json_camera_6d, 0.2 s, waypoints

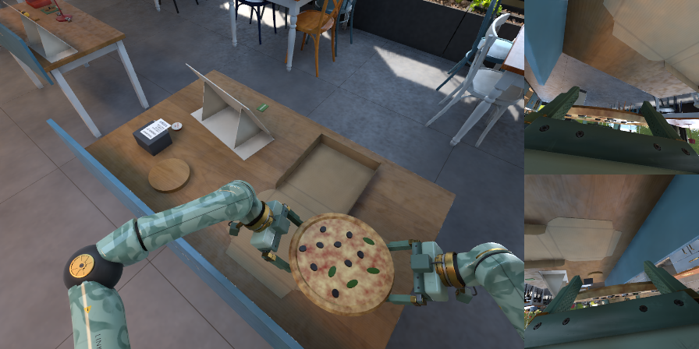R 289 230 638, -68 27 68, -28 76 -58, 110. L 82 177 671, 67 59 46, 29 -77 57, 110. Base. Camera 924, 0 -60 -80
{"right": {"position": [0.289, 0.230, 0.638], "rotation": [0.680, 0.585, 0.443, -0.279, 0.765, -0.581], "gripper": 0.110}, "left": {"position": [0.082, 0.177, 0.671], "rotation": [-0.687, 0.244, 0.684, 0.292, -0.770, 0.567], "gripper": 0.110}, "base": [0.000, 0.000, 0.000]}

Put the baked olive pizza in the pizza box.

{"right": {"position": [0.288, 0.230, 0.637], "rotation": [0.680, 0.585, 0.443, -0.279, 0.765, -0.580], "gripper": 0.110}, "left": {"position": [0.083, 0.177, 0.670], "rotation": [-0.688, 0.243, 0.683, 0.292, -0.770, 0.568], "gripper": 0.110}, "base": [-0.004, -0.015, 0.008]}
